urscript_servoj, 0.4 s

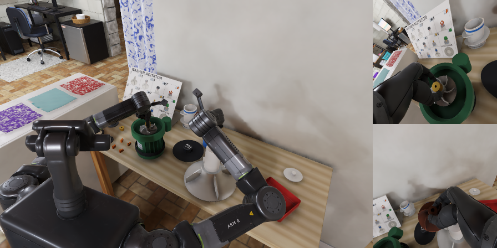R joints 93 43 -56 111 -136 86 -62, 612 -158 366, 55 56 -62, 71 -70 0, 11, tips 15 28 124, 15 64 125, 7 45 63, -10 43 56, -22 42 51. L joints 90 21 -65 73 38 -98 72, 673 163 197, 1 -1 -100, -85 -53 0, 15, tips 15 -26 124, 15 -69 126, 6 -43 72, -10 -40 64, -21 -39 57. Torso joints 190. Base. Camera -158 -365 928, 74 28 -61, 37 -93 2
servoj([1.6228, 0.7566, -0.9846, 1.9323, -2.3730, 1.5070, -1.0831]) # right
rq_move(225) # right
set_thumb([0.015, 0.028, 0.124]) # right
set_index([0.015, 0.064, 0.125]) # right
set_middle([0.007, 0.045, 0.063]) # right
set_ring([-0.010, 0.043, 0.056]) # right
set_little([-0.022, 0.042, 0.051]) # right
servoj([1.5741, 0.3678, -1.1355, 1.2760, 0.6708, -1.7085, 1.2497]) # left
rq_move(215) # left
set_thumb([0.015, -0.026, 0.124]) # left
set_index([0.015, -0.069, 0.126]) # left
set_middle([0.006, -0.043, 0.072]) # left
set_ring([-0.010, -0.040, 0.064]) # left
set_little([-0.021, -0.039, 0.057]) # left
set_torso([0.190])
set_base([0.000, 0.000, 0.0000])

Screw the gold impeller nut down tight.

servoj([1.6213, 0.7571, -0.9849, 1.9336, -2.3737, 1.5062, -1.0821]) # right
rq_move(255) # right
set_thumb([0.017, 0.051, 0.117]) # right
set_index([0.019, 0.041, 0.116]) # right
set_ring([-0.010, 0.043, 0.057]) # right
set_little([-0.022, 0.042, 0.050]) # right
servoj([1.6163, 0.2224, -1.1661, 1.0675, 0.6031, -1.8960, 1.5398]) # left
rq_move(255) # left
set_thumb([0.017, -0.041, 0.120]) # left
set_index([0.017, -0.053, 0.121]) # left
set_ring([-0.010, -0.040, 0.063]) # left
set_little([-0.021, -0.039, 0.058]) # left
set_torso([0.191])
set_base([0.000, 0.000, 0.0003])
